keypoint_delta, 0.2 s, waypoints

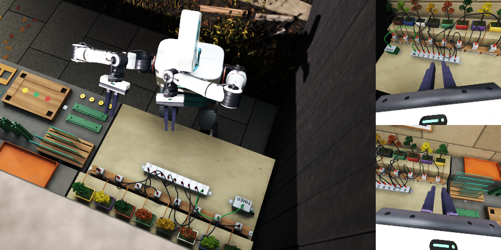R -347 1454 684, -25 71 -66, -93 0 36, 19. L -65 1523 636, -3 70 -71, -100 -1 4, 19. Base. Camera 1793, 1 92 39, 100 -2 0

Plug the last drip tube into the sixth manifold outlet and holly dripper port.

R501496502500500500500500500 L501497501501499500501499500 B500500500
